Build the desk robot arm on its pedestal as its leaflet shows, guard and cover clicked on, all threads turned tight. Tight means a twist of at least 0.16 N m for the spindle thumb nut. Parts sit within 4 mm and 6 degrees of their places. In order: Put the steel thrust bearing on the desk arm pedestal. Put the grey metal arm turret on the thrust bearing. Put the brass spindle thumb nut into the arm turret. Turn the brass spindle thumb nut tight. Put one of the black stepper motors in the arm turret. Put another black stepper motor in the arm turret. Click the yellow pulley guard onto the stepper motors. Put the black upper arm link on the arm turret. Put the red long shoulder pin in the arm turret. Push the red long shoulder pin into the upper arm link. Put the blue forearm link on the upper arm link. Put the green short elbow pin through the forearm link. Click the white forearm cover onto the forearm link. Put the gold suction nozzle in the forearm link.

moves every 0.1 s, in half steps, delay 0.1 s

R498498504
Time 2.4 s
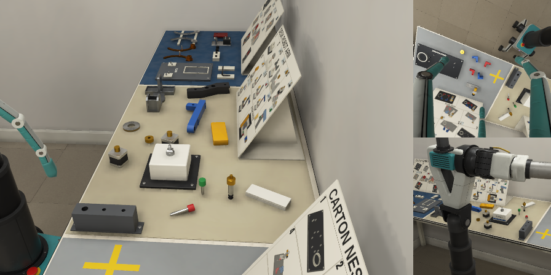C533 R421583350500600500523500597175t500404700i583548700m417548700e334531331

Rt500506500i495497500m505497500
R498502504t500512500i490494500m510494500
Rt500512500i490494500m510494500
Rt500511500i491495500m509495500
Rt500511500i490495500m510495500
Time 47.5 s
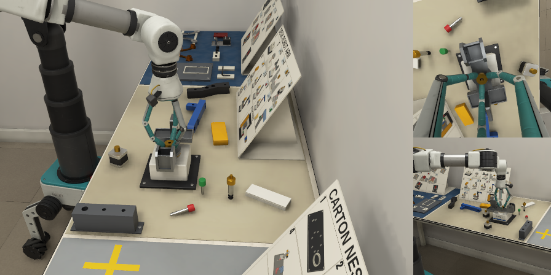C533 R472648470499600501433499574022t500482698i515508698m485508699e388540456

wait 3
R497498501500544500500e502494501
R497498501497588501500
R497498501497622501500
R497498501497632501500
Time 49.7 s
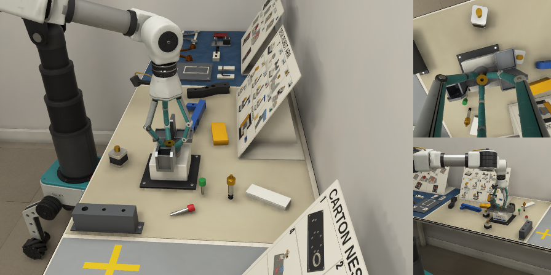C533 R472648469499600501575500566027t500480698i516510699m482509699e388541456

R498494504
R499482502t500501500m500499499
R497468501499500497500
R497470501m501499499
R497480501t500499500m500501500
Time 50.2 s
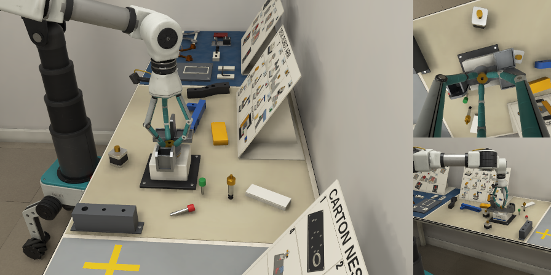C533 R472644469500600500575500566026t500481698i517510699m482508699e386539455

Rt500498500i501501500m499502500
Rt500497501i502501501m499502501
Rm499502501
Ri502501501
Rt500504500i496498500m504498500
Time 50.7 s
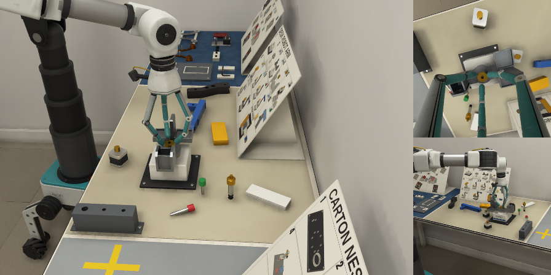C533 R472644469500600500575500566031t500478699i519511700m481511699e386539455

hold
Rt500504500i495497500m504498500
Rt500504500i496498500m504498500
Rt500504500i497498500m504498500
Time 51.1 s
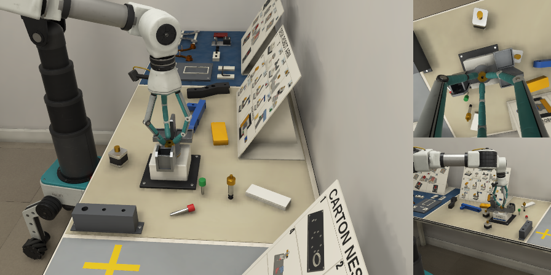C533 R472644469500600500575500566020t500483699i514508700m486508699e386539455

Rt500502500i496498499m503498499
Rt500510497i486492495m514492495
Rt500502499i497498499m503498499
R498502504t500509497i489494496m512493496
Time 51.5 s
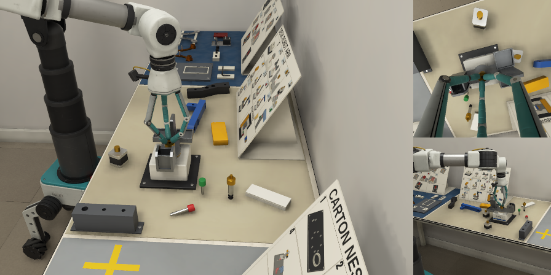C533 R472644469500600500575500566001t500491697i505502697m494503697e386539455

R498512504t500496502i506504502m494504502
R499516502498524499500t500496502i506504502m494504502
R499510502498566499500e504502502
R499508502500604500500t500496502m496503502e504504502
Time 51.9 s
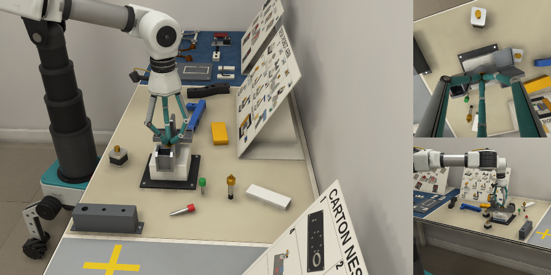C533 R472645469500600500579500561006t500490698i508504698m492505698e387540455

R497508501502626501500t500495502i504504502m496502502e502502501
R496508503502634501500t500495502e502506501
R496508503500638500500t500495502i504505502m496502502e500506500
R496508503500638500500t500494503i504505503m495502503e500508500
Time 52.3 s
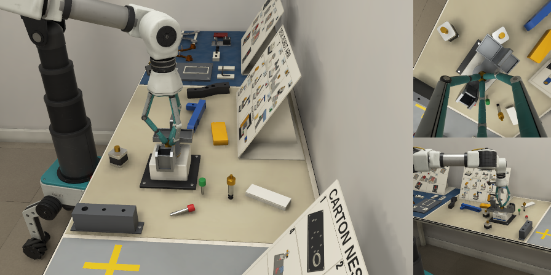C533 R472645469500600500599500485008t500489698i510504698m491505698e387540455

R496508503500638500500i505506503m495503503e500508500
R496510503500638500500t500493503m494503503e500506500
R496510503500638500500t500493502m494504502
R498510504500638500500i504506502
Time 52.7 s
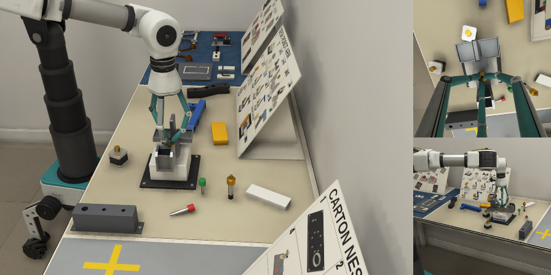C533 R472645469500600500566500425010t500489699i511505699m490505699e387540455

R498510504500638500500t500493502i505506502m494505502
R496510503500638500500t500493502e502508501
R496510503500636500500e502506501
R496510503500636500500t500493502i499498499m496505502e500504500
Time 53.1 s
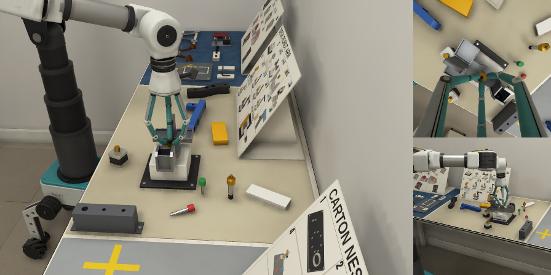C533 R472645469500600500492500400017t500487700i515511701m488505699e387541455

R498510504500638500500i497496499m496505502e502508501
R498504504500614500500e500506500
R499494502500572500500i498498499m496505502
R497490501
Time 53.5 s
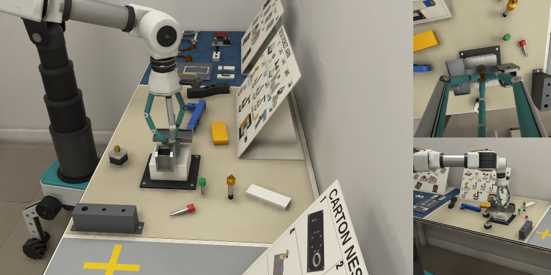C533 R472645469500600500425500434018t500482701i512507700m489508700e387541455

R496490503t500503499
Rt500505498m501498499
Rt500505498m503496498
Rt500503499
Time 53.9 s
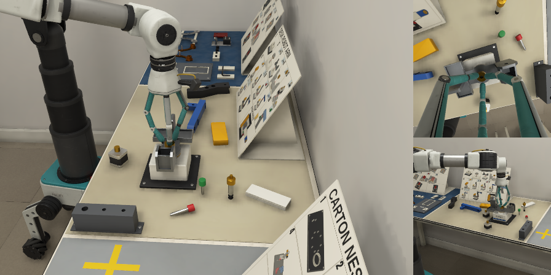C533 R472644469500600500423500437017t500485700i512507699m486508700e386541455

Rm502498499
R498496504500494500500
R498496504500458500500
R499496502500416500500
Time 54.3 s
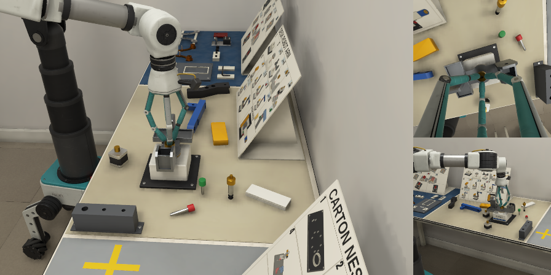C533 R472644469500600500427500432014t500487699i512507699m488507699e386541455

R499498502500384500500e502498501
R497498501500370500500
R498496504500368500500
R498496504500366500500e500498500
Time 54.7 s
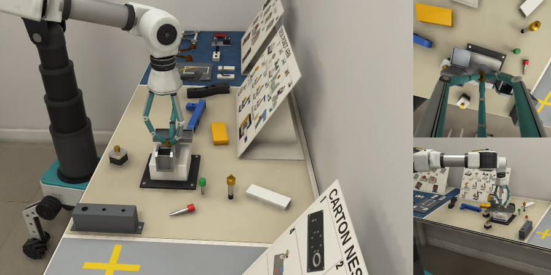C533 R472644469500600500479500402014t500487699i512507699m488507699e386540455

R498498504500366500500
R499498502500366500500
R499498502500366500500e502496501
R497496501500366500500
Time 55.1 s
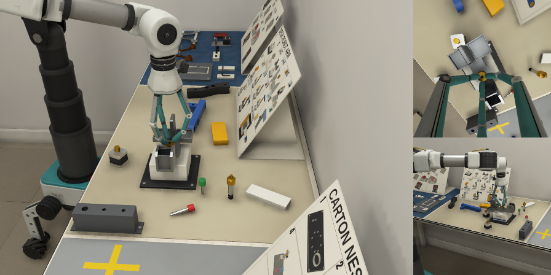C533 R472644469500600500562500421014t500487699i512507699m488507699e386540455

R496496503500366500500
R498496504500366500500
R498498504500368500500e502498501
R499498502500368500500
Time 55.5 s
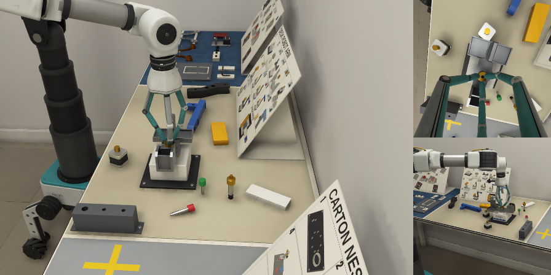C533 R472644469500600500598500478014t500487699i512507699m488507699e386540455

R499498502500366500500
R499496502500366500500e500500500
R498496504500366500500
R498496504500366500500e502492501
